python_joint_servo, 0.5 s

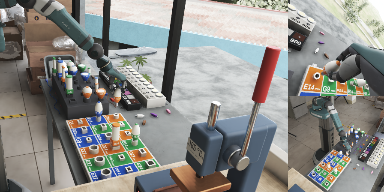R joints -67 72 61 11 0, 331 681 177, 0 -1 -100, 38 92 -1, 16, tips 15 27 124, 15 70 125, 6 45 63. Torso joints 937. Base. Camera 1548 176 787, -80 43 -42, 43 90 10
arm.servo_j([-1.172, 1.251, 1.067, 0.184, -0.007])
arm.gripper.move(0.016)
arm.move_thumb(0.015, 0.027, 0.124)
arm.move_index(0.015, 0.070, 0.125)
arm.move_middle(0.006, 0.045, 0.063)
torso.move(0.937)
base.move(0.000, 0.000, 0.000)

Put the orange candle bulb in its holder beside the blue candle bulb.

arm.servo_j([-1.171, 1.334, 1.013, 0.145, -0.003])
arm.gripper.move(0.002)
arm.move_thumb(0.016, 0.031, 0.123)
arm.move_index(0.016, 0.065, 0.124)
arm.move_middle(0.006, 0.045, 0.064)
